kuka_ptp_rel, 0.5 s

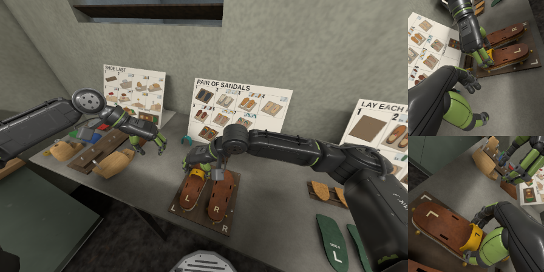R joints 78 27 -82 114 73 -59 12, 381 54 956, 0 1 -100, 25 97 1, 49, tips 15 14 125, 24 79 125, 6 78 125, -10 42 56, -22 41 51. L joints 83 68 -73 111 113 -70 -37, 411 219 1030, 0 0 -100, -20 98 0, 45, tips 15 -17 125, 24 -76 125, 6 -77 125, -10 -40 66, -21 -39 60. Torso joints 422. Base. Head 4 42. Camera 106 8 1397, 73 6 -68, 8 -100 0

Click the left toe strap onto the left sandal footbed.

R: PTP_REL {A1 -1.90, A2 -0.22, A3 -1.13, A4 -1.05, A5 -1.85, A6 1.36, A7 -0.75}
R: GRIP(33.3)
R: SET_thumb({thumb_x 1.5, thumb_y 19.1, thumb_z -6.4})
R: SET_index({index_x -1.4, index_y -9.1, index_z -2.2})
R: SET_middle({middle_x -0.6, middle_y -9.5, middle_z -2.9})
R: SET_little({little_x -0.4, little_y 0.0, little_z 1.1})
L: PTP_REL {A1 -0.08, A2 -0.24, A3 -0.05, A4 -0.56, A5 0.07, A6 -0.11, A7 -0.32}
